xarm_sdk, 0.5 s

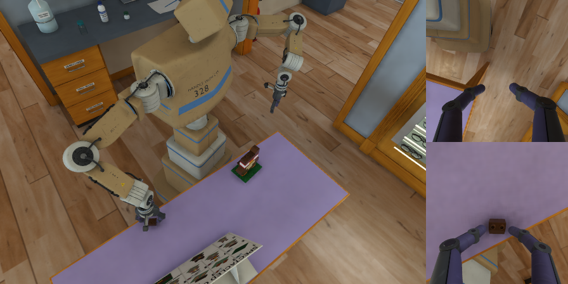R 186 -509 748, -1 0 -100, -75 -66 1, 40, tips 0 -28 146, 0 28 147. L 280 342 807, 0 0 -100, -13 99 0, 43, tips 0 31 146, 0 -29 147. Base. Camera 625 -684 1861, -35 48 -80, 79 61 2
right.set_servo_cartesian([185.8, -509.0, 748.0, 179.7, 0.3, -49.0])
right.set_gripper_position(270)
right.move_thumb(0.0, -28.2, 146.1)
right.move_index(0.0, 28.5, 146.7)
left.set_servo_cartesian([279.7, 342.5, 807.2, -179.8, 0.1, -172.7])
left.set_gripper_position(292)
left.move_thumb(0.0, 30.5, 146.0)
left.move_index(0.0, -29.4, 146.7)
base.move(0.0, 0.0, 0.0)

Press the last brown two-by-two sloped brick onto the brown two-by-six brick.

right.set_servo_cartesian([185.9, -508.3, 741.2, 179.9, 0.2, -49.0])
right.set_gripper_position(185)
right.move_thumb(0.0, -24.6, 145.9)
right.move_index(0.0, 22.3, 146.3)
left.set_servo_cartesian([279.8, 342.4, 807.2, -179.7, 0.1, -172.7])
left.set_gripper_position(296)
left.move_thumb(0.0, 31.0, 145.7)
left.move_index(0.0, -29.8, 146.7)
